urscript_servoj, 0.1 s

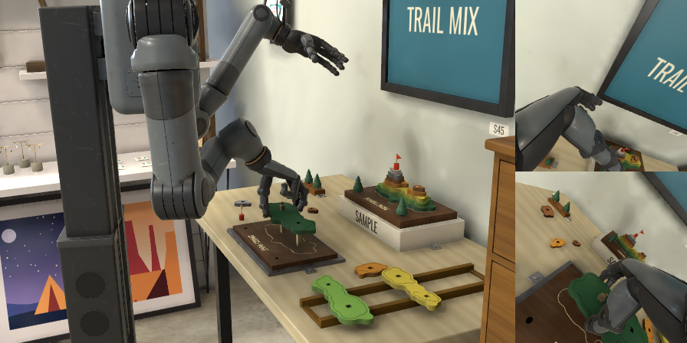R joints 1 8 -76 101 -31 -76 58, 315 121 80, 4 -6 -100, 94 35 2, 71, tips 16 4 123, 28 91 125, 6 91 124, -14 43 56. L joints 1 18 35 135 50 -90 60, 490 378 405, 43 -72 -54, -78 -60 17, 96, tips 17 13 122, 29 -106 123, 6 -107 125, -18 -107 121. Torso joints 834. Base. Camera 111 -1261 566, 10 96 -27, 99 -11 -3
servoj([0.0167, 0.1464, -1.3189, 1.7707, -0.5424, -1.3207, 1.0067]) # right
rq_move(68) # right
set_thumb([0.016, 0.004, 0.123]) # right
set_index([0.028, 0.091, 0.125]) # right
set_middle([0.006, 0.091, 0.124]) # right
set_ring([-0.014, 0.043, 0.056]) # right
servoj([0.0209, 0.3179, 0.6095, 2.3580, 0.8772, -1.5740, 1.0400]) # left
rq_move(0) # left
set_thumb([0.017, 0.013, 0.122]) # left
set_index([0.029, -0.106, 0.123]) # left
set_middle([0.006, -0.107, 0.125]) # left
set_ring([-0.018, -0.107, 0.121]) # left
set_torso([0.834])
set_base([0.000, 0.000, 0.0000])

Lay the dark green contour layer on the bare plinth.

servoj([0.0163, 0.1470, -1.3193, 1.7556, -0.5455, -1.3074, 1.0149]) # right
rq_move(108) # right
set_thumb([0.019, 0.033, 0.121]) # right
set_index([0.027, 0.076, 0.125]) # right
set_middle([0.006, 0.077, 0.123]) # right
set_ring([-0.013, 0.043, 0.056]) # right
set_base([0.000, 0.000, 0.0001])
